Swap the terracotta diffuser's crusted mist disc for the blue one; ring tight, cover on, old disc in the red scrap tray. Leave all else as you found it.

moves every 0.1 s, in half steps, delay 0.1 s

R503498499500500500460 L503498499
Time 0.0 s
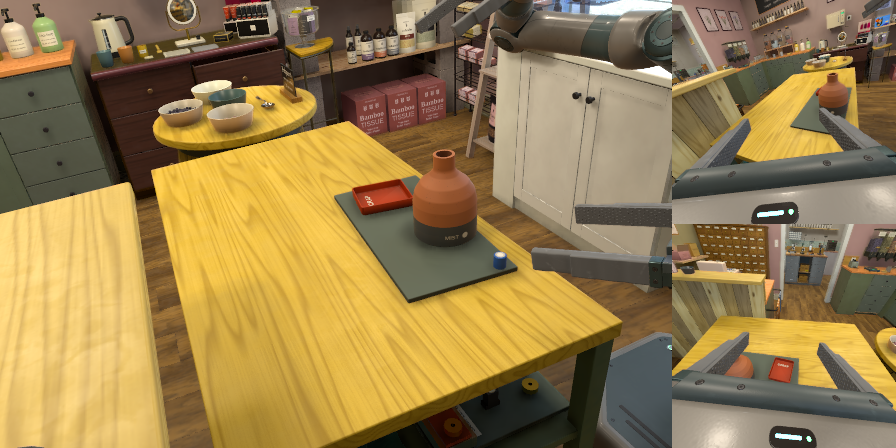C531 R539558519416541463463509593128e604582611 L555595388424522561563509577128e669633324

R502504489501500498460
R498514473502500497460
R497524460503500495474e573350528
R497532448504500493500e575312513
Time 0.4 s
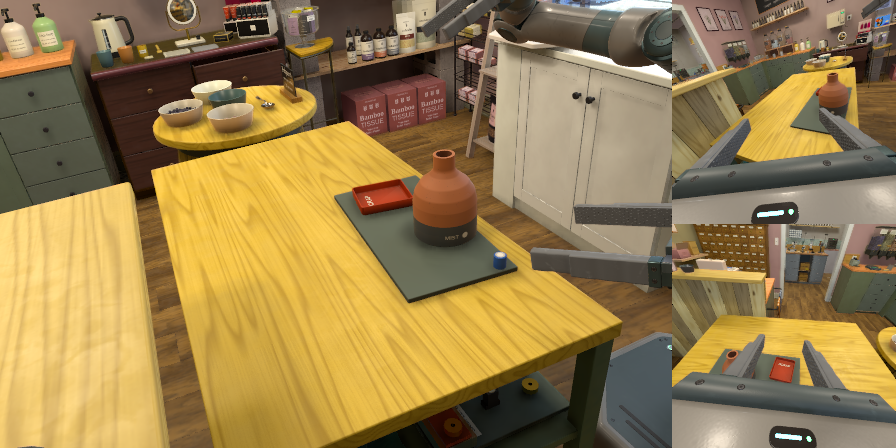C531 R538560517417542463464509593062e607577613 L555595388424523560563509577128e669633324

R498538440506498490500e547312483
R494542432509498489500
R493548422511496486500
R493554415512496481500
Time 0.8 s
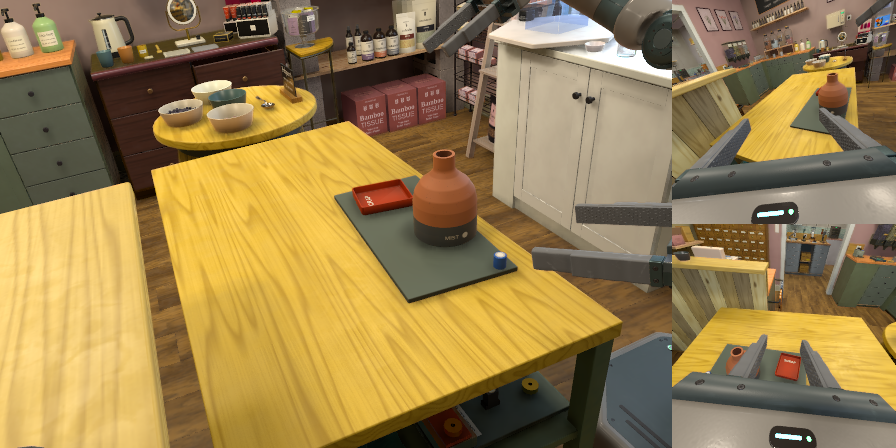C531 R537566508419548466465507593062e617546613 L555595388424523560563509577128e669633324

R493558407514496478500
R493564400515496476500
R492568395516496475500e422384355
R493570393515496474500e418408350
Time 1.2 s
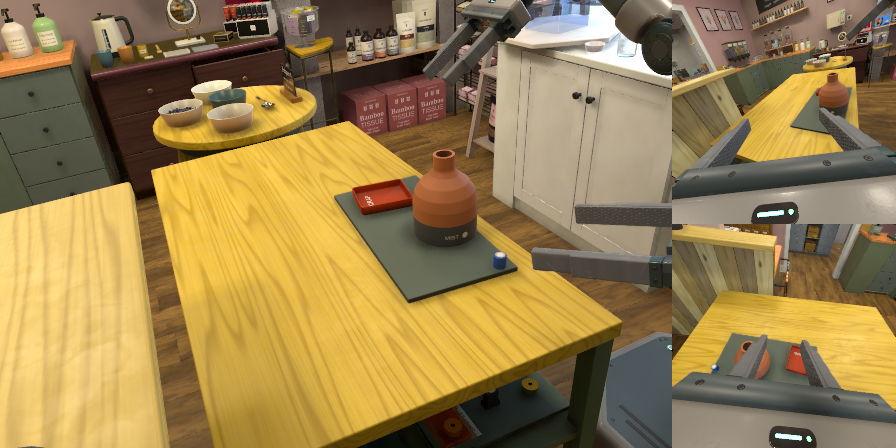C531 R535576493426560469464503593062e611519596 L555595388424523560563509577128e669633324

R492568395513496475500e415436355
R492566397511496479500e404476372
R495558409510496485500e403514400
R495548426506498487500e411536428
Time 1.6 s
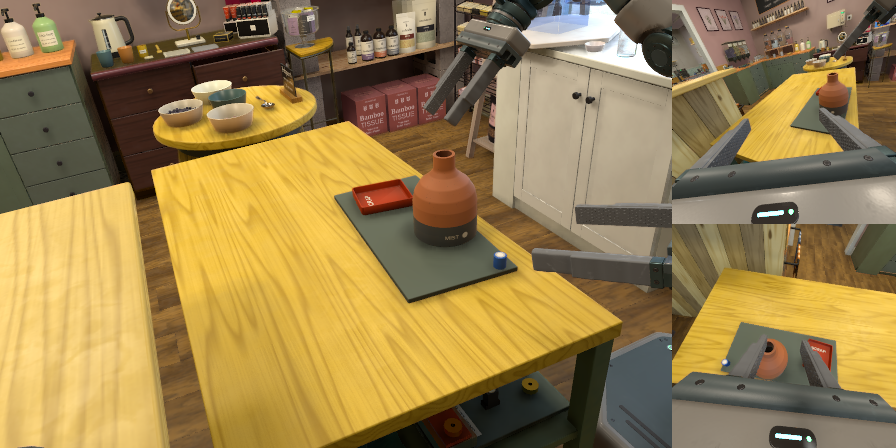C531 R534588475436572474463500593062e597506571 L555595388424523560563509577128e669632324

R496532450e438534456
Re465522477
R503504492500498500500
R503498499
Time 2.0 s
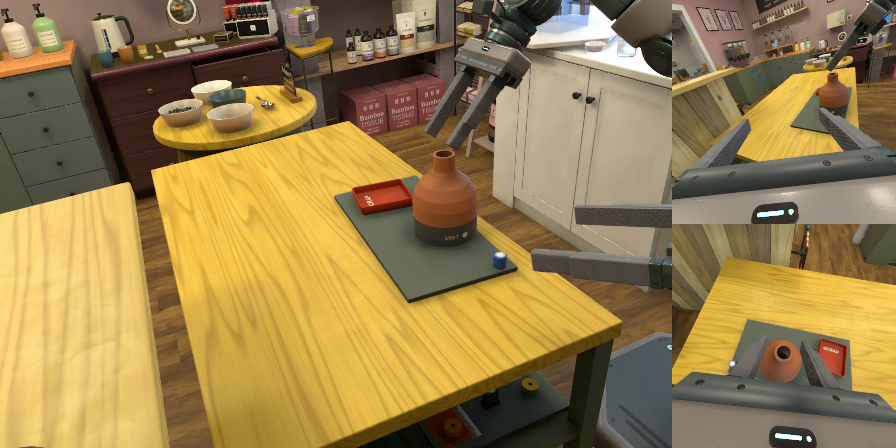C531 R533594467439575475463500593062e586510562 L555595388424523560563509577128e669633324

hold
hold
hold
hold
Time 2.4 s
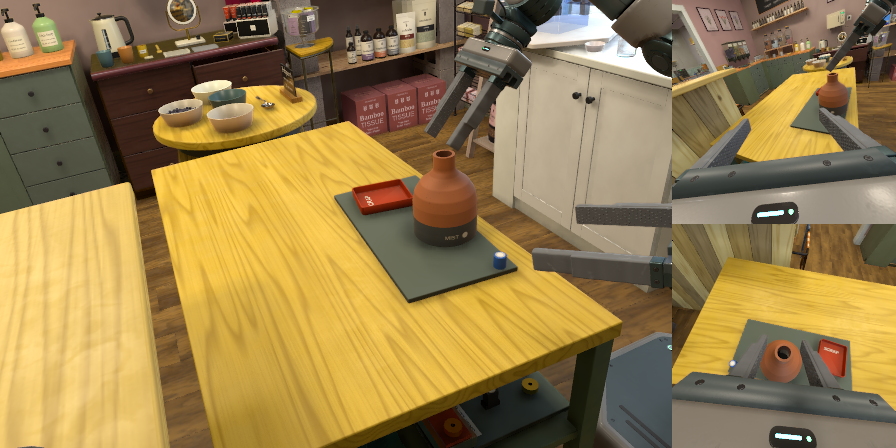C531 R533594467439575475462500592062e585511562 L555595388424523561563509577128e669633324

R503496502
hold
R503496502
hold
hold
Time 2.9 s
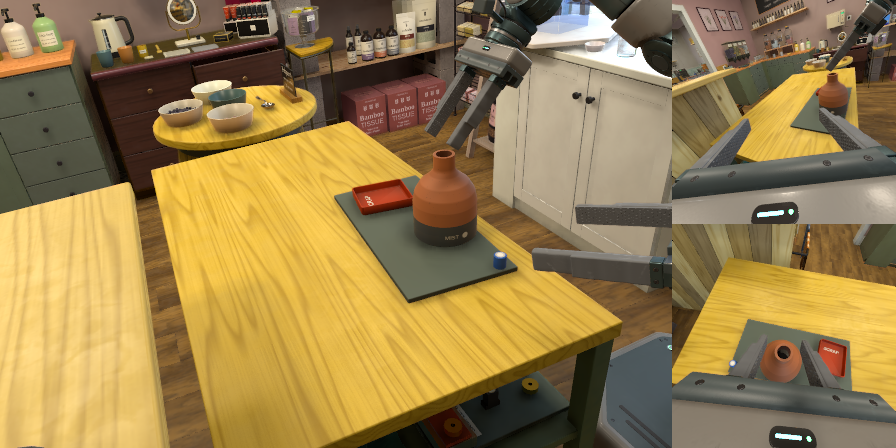C531 R533593467439575475462500592062e586511562 L555595388424523561563509577128e669633324

R500514504
R498530506
R500546507
R500548504
R502542504
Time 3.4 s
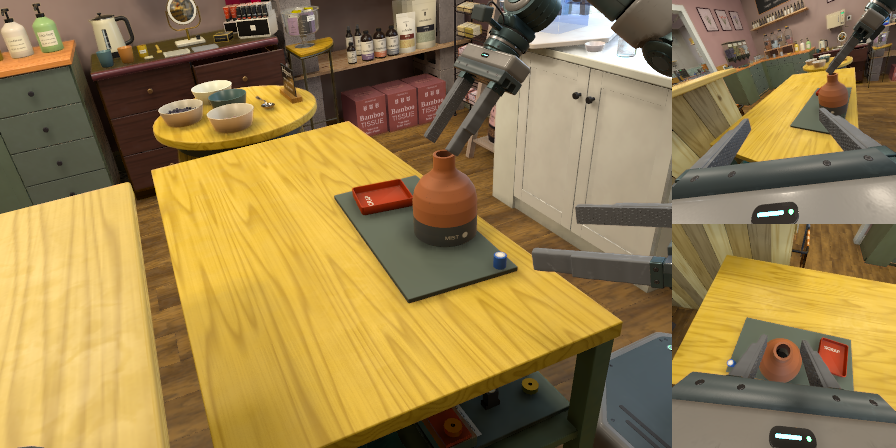C531 R532597468439575475462500592062e584512562 L555595388424523561563509577128e669633324

R502530501
R502518501
hold
hold
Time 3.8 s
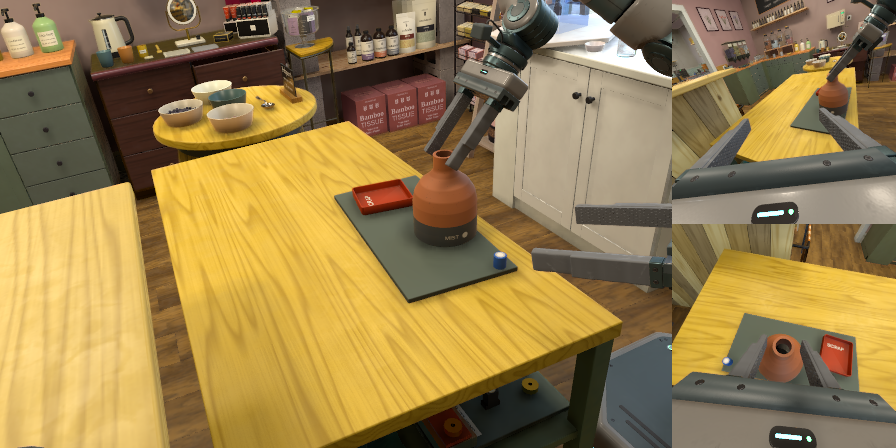C531 R532604468439575475462500592062e581515561 L555595388424523561563509577128e669633324

hold
R504498500500500500460
R503498499500500500460
R502498501500500500460
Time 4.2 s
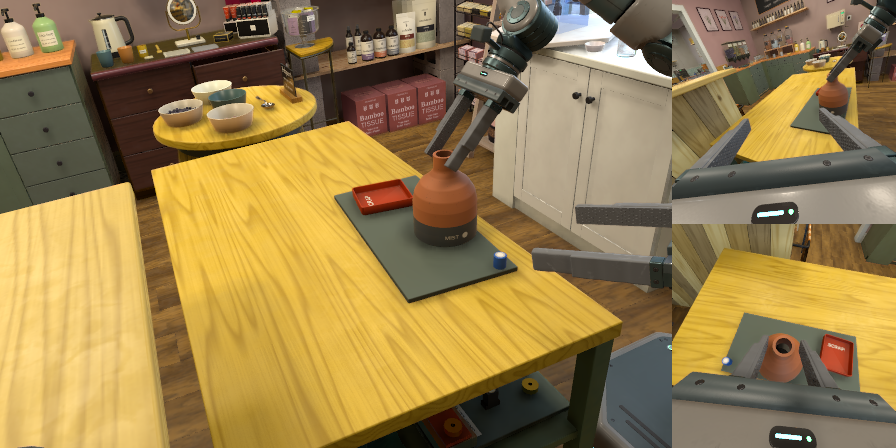C531 R532604468439575475462500592042e581515561 L555595388424523561563509577128e669633324

R502498501500500500490
R502496501500500500490
R502486501500500500490e501502503
R503474499
R503462499
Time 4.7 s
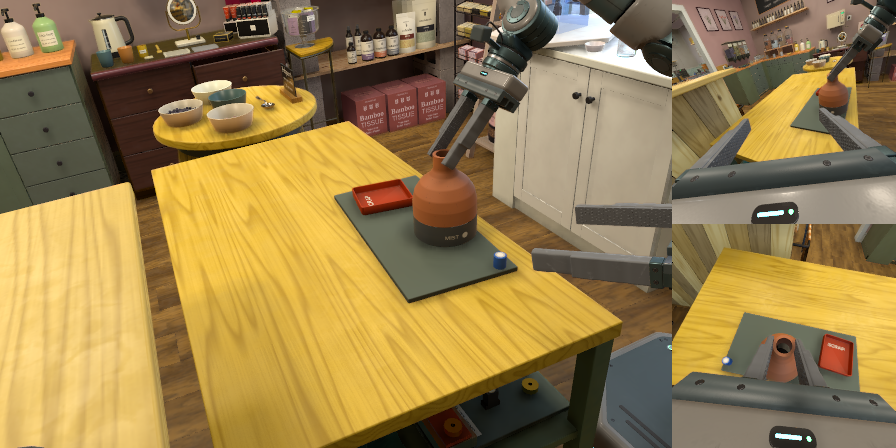C531 R532604468439576475462500592038e581515561 L555595388424523561563509577128e669633324

R504460500499500502500
R504468500
hold
hold
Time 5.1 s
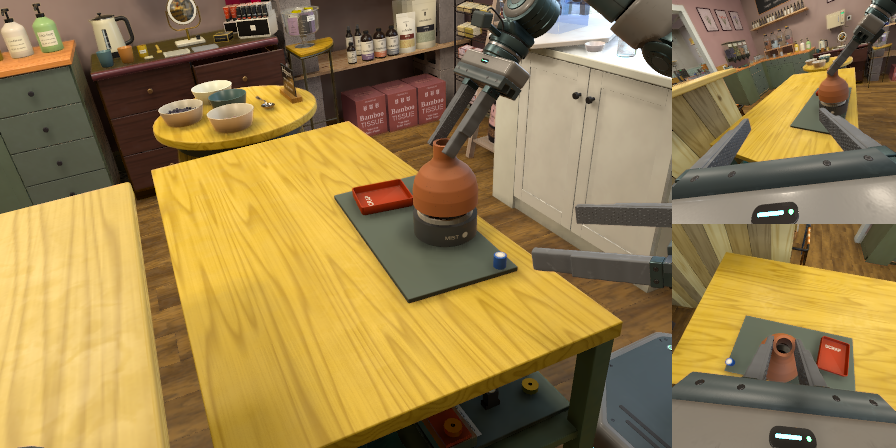C531 R533598468439575475462500592038e584513562 L555595388424522561563509577128e669633324

hold
R498482503
R488466507499502502500
R459454516499504502500
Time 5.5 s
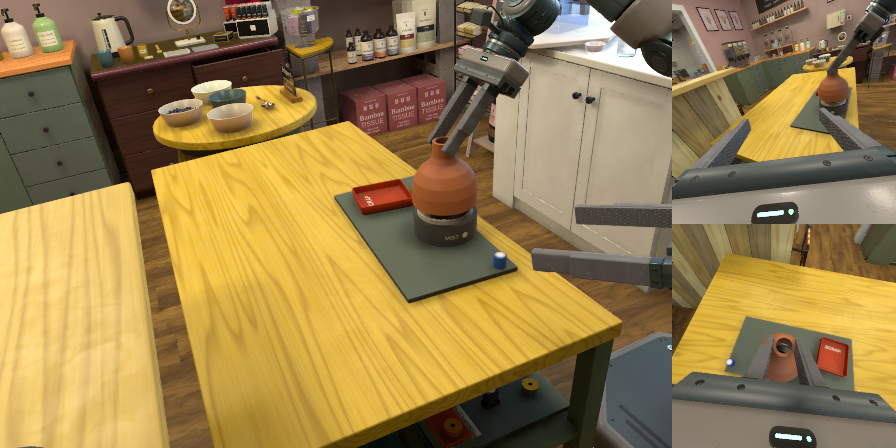C531 R532597468439575475462500592038e584513562 L555595388424523561563509577128e669633324

R426452526499506502500e505506515
R395460537499508502500e494516513
R376474544499512502500e484524506
R369488549499514502500e474526495
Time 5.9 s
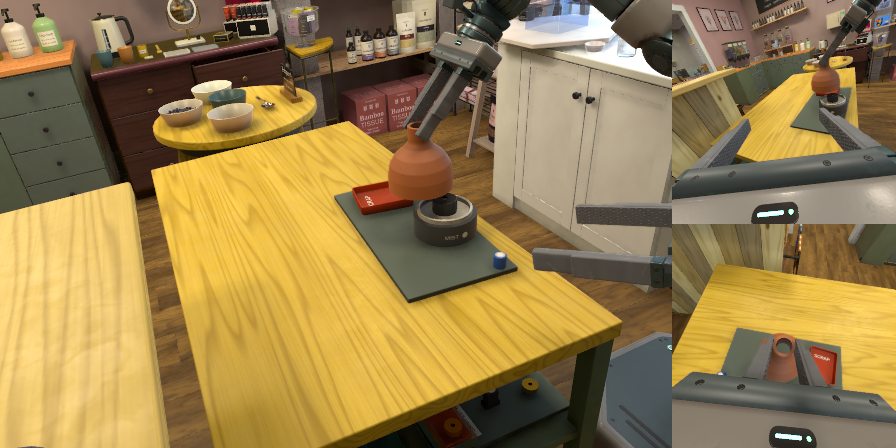C531 R519590472438575477465500594038e586513565 L555595388424523560563509577128e669633324

R369500549499514502500e468530487
R370510547501514503500e463532481
R372524548501516503500
R375538546501516503500
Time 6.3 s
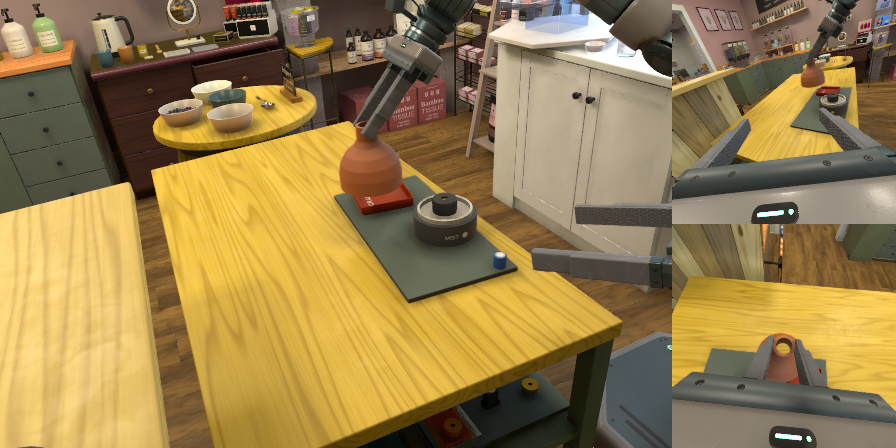C531 R497591480437575482473500596038e581517564 L555595388424523560563509577128e669633324

R381554545499516502500
R394572539499514502500
R412588534502512501500
R440594523502508501500
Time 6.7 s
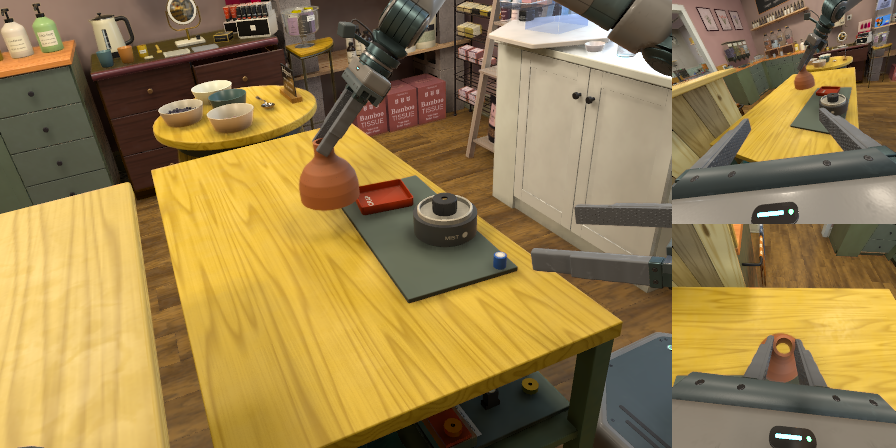C531 R477601487435575487482501598038e574524559 L555595388424523560563509577128e669633324

R466590512502506501500
R488570504e472542484
R500546500e480532490
R504522498e489520495
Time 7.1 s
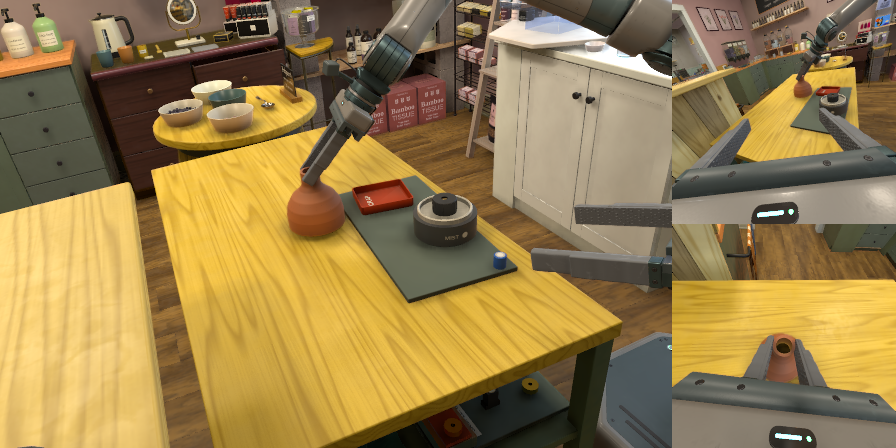C531 R470616490435575490485500599038e568532555 L555595388424523560563509577128e669633324

Re494508494
hold
hold
hold
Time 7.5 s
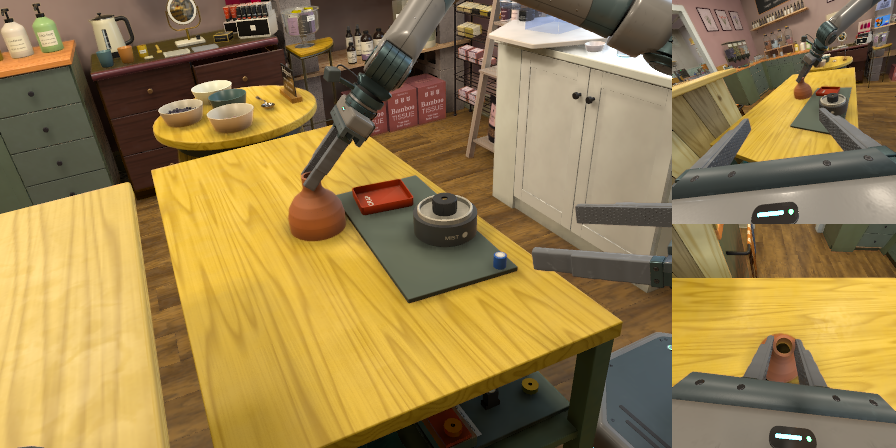C531 R470618490435575490485500599038e567534555 L555595388424523560563509577128e669633324

R502500501498500499525
R502498501
hold
R502490501
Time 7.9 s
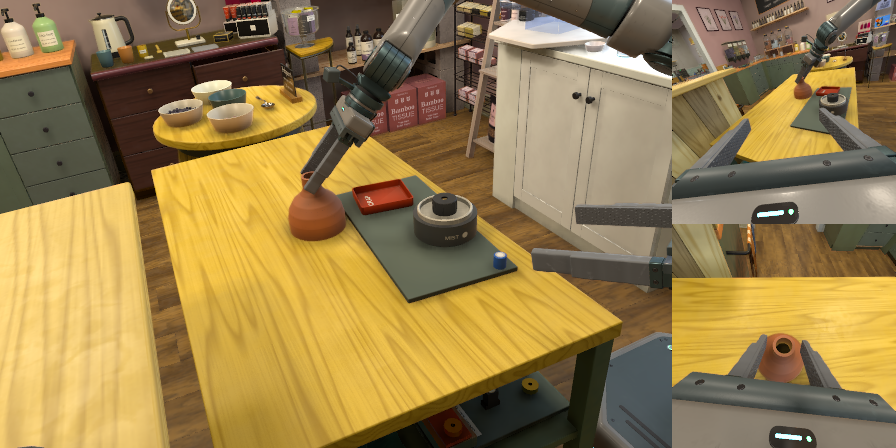C531 R470618490435575490485500599063e567534555 L555595388424523561563509577128e669633324

R504474500497504498500
R506454499491512496500
R518442495477528492500
R530442491462546485500
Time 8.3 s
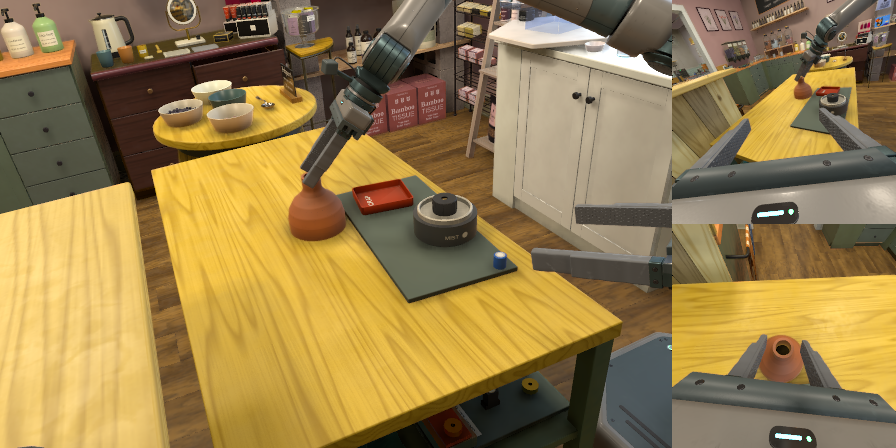C531 R470614489436576490489504599063e568532555 L555595388424523561563509577128e669633324

R549452484446568477500
R561462480436582473500
R567476477431594470500
R566482478431598470500
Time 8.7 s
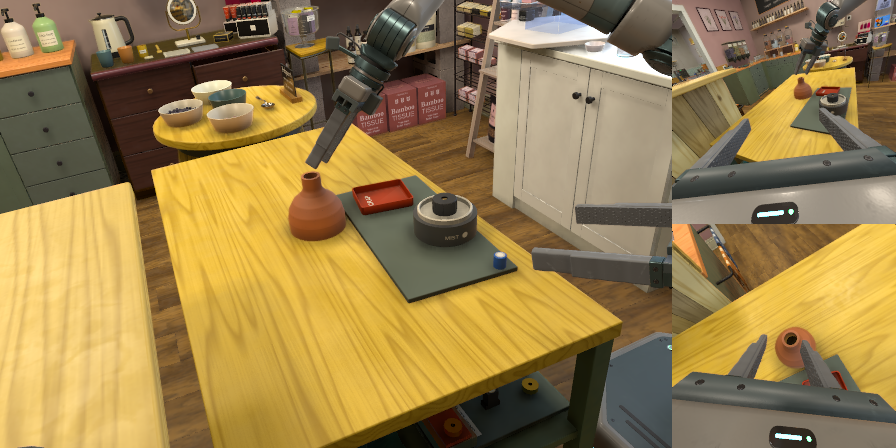C531 R478606487441580489529533590063e570528556 L555595388424523561563509577128e669633324

R565490480434602469500e503490495
R562492481437602469500e500492493
R560494481441604467500e500490488
R558496480444606469500e501488484
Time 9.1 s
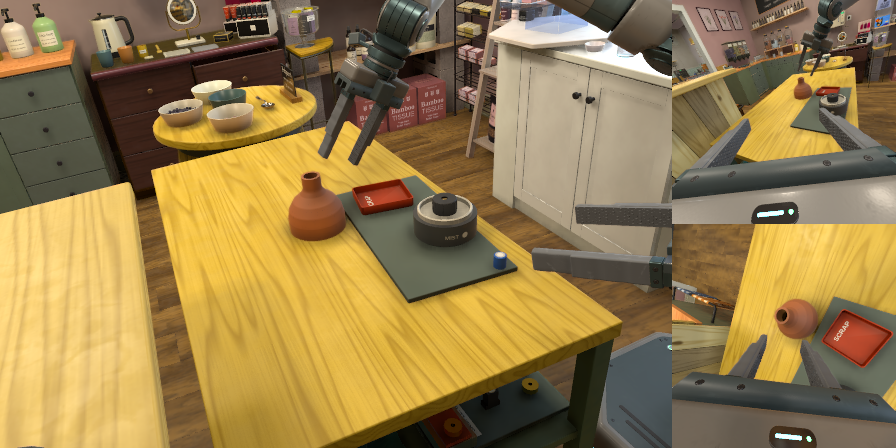C531 R488604483450586489576550541063e572526557 L555595388424523561563509577128e669633324

R557498482447608468500
R557500482451610469500
R556500484453612470500
R556500484456614469500
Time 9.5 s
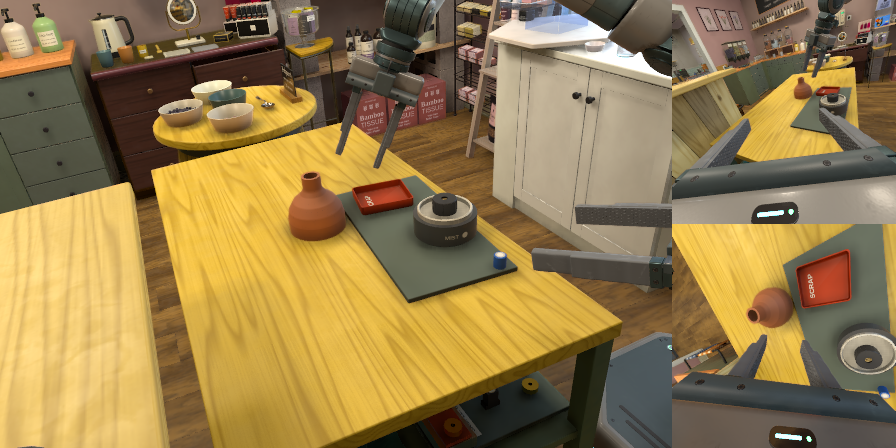C531 R497605480460591490589536473063e573523555 L555595388424523561563509577128e669633324

R556502484460616470500e495496482
R556502484463616469500e492502483
R556504484466616471500e490504482
R555506485471618472500e489506484
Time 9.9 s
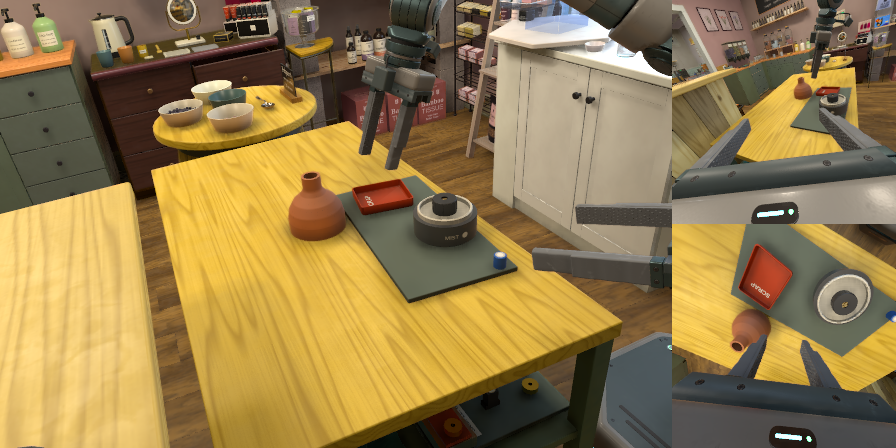C531 R506605477470595491554509417063e573521552 L555595388424522561563509577128e669633324

R556506484474618474500e491500480
R559508483477620473500e489506481
R559510483480620475500e491502477
R560512481483622475500e494496472
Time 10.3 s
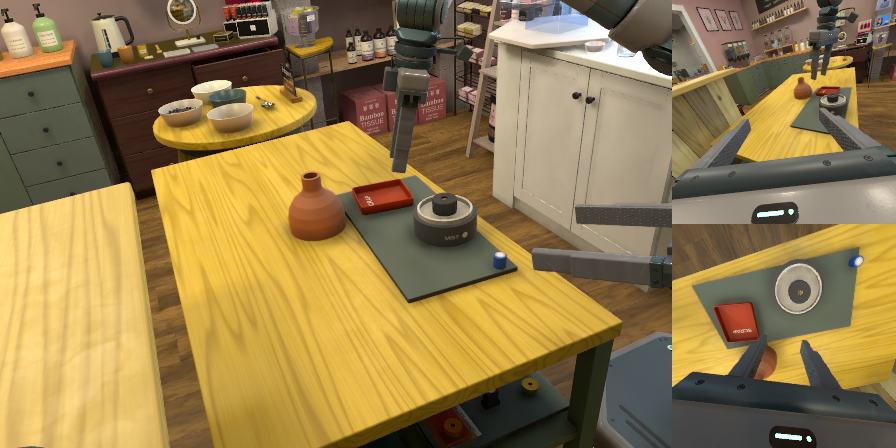C531 R515607475480598494489491401063e572521550 L555595388424523561563509577128e669633324

R561516482487622475500e497486465
R564522482491622477500e492496469
R567530481494622480500e490500467
R567540481497618482500e489502465
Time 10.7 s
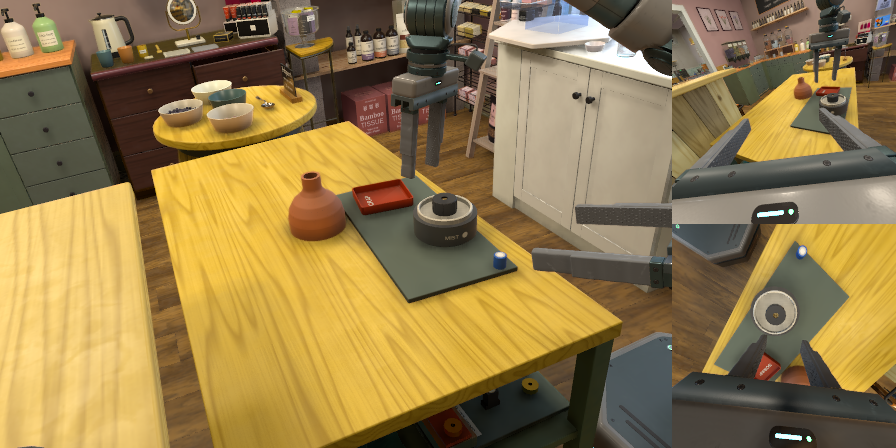C531 R526610471491600497426491433063e572519546 L555595388424522561563509577128e669633324

R555548485499604483500e482514469
R538550489501582487500e479522477
R522538495501550491500e481524485
Re489514491
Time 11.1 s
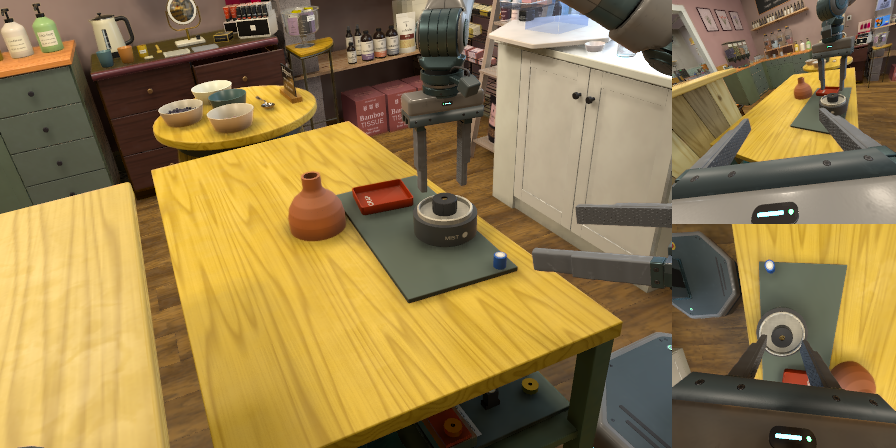C531 R534618469499600500401499485063e570520541 L555595388424522561563509577128e669633324

R504504500500508500500
hold
hold
hold
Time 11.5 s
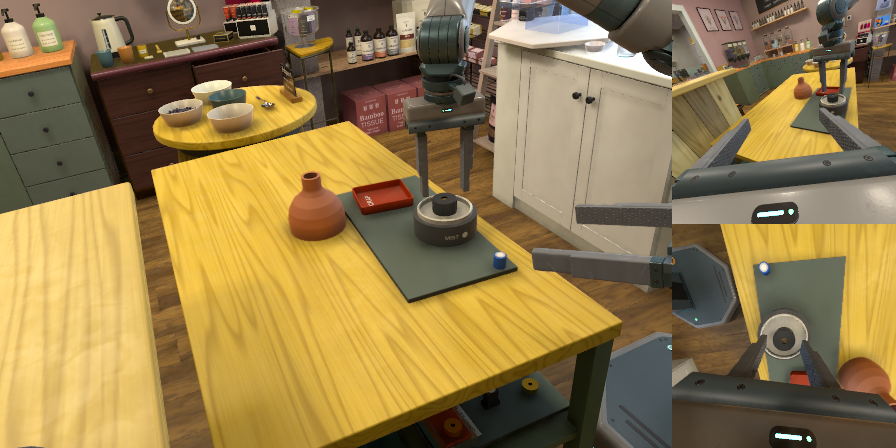C531 R535619469500600500400500491063e569521541 L555595388424522561563509577128e669633324

R502516501500512500500
R502534501500524500500
R502542501500528500500
R502536501500524500500
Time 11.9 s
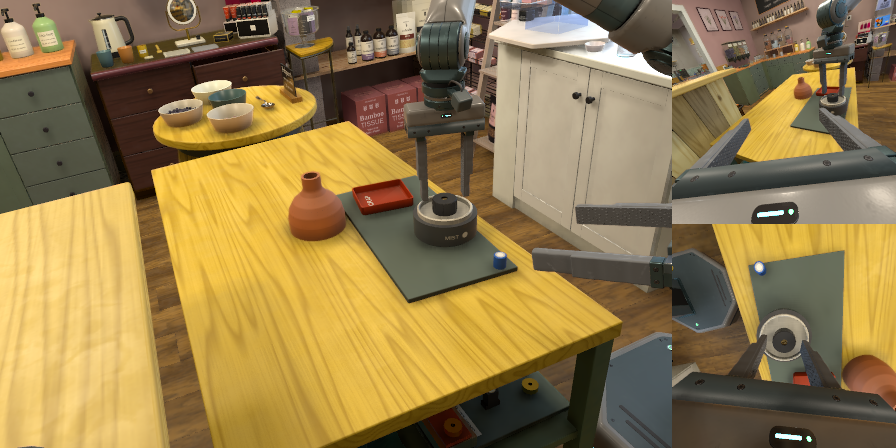C531 R535623469500600500400500499063e569521540 L555595388424523561563509577128e669633324

R502522501500516500500
hold
hold
hold
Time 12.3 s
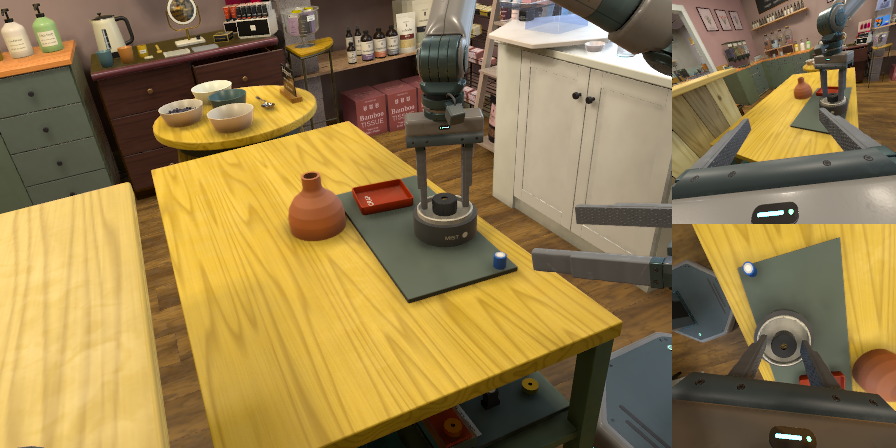C531 R535627469500600500400500508063e568522538 L555595388424523561563509577128e669633324

R502498501500500500460
R502498501500500500460
R502498501500500500460
R502498501500500500490
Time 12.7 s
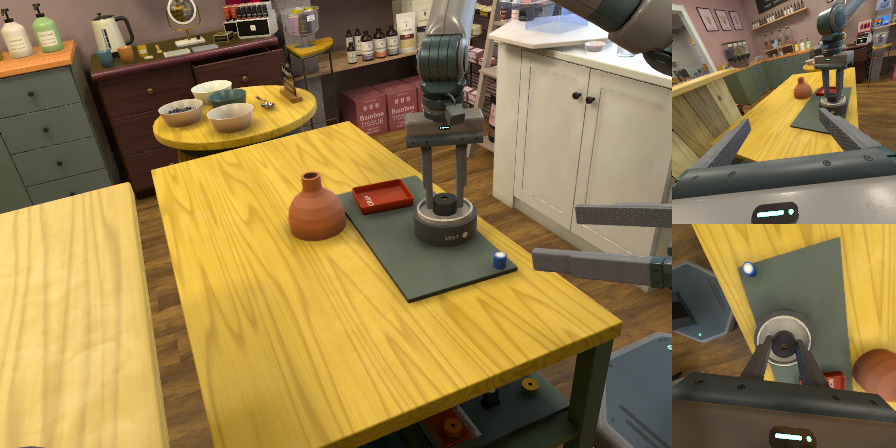C531 R535627469500600500400500509043e568522538 L555595388424523561563509577128e669633324

R502500501500498500490
R502508501500496500490
R502518501500492500500
R502520501500480500500
R502520501498462499500
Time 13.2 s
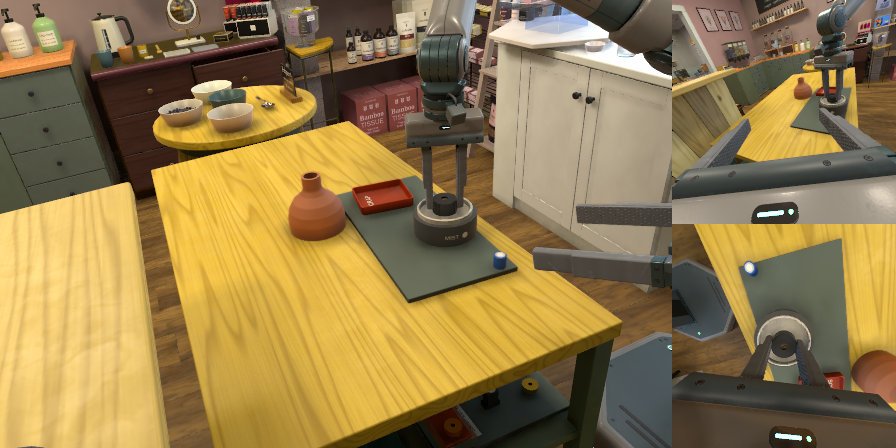C531 R535627469500600500400500506043e568523538 L556595388424522561563509577128e669633324

R502520501498430499500e483536515
R502518501498398499500e480544520
R502518501500376500500e480548520
R502516501500366500500e481546519
